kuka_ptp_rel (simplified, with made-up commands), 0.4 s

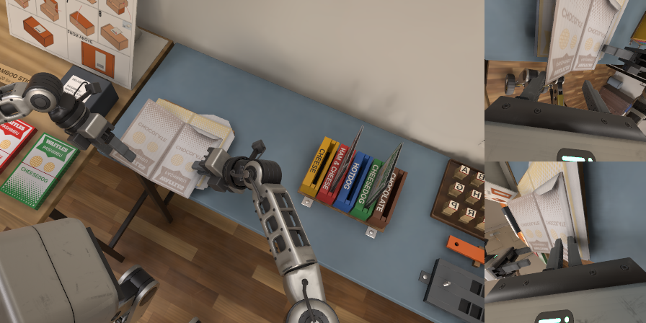R joints 88 18 -92 76 -51 54 -149, 477 90 43, -15 74 -65, 14 -64 -76, 10. L joints 81 81 -71 119 116 -72 49, 376 238 85, 13 -56 -82, 19 -80 58, 70. Torso joints 195. Base. Camera 254 -224 906, 32 26 -91, 63 -77 0

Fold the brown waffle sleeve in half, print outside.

R: PTP_REL {A1 0.25, A2 -0.03, A3 -0.37, A4 -0.01, A5 0.39, A6 -0.17, A7 -0.16}
R: GRIP(12.2)
L: PTP_REL {A1 6.41, A2 -6.13, A3 0.37, A4 -0.96, A5 3.91, A6 2.07, A7 6.84}
L: GRIP(66.1)
